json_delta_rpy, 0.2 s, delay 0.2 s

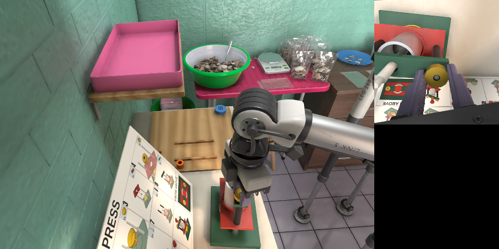R 754 163 203, 0 0 -100, -1 100 0, 28. Base. Camera 919 444 678, -15 -74 -65, -97 23 -5

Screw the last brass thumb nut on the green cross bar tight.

{"arm": {"grip": 0.39}}
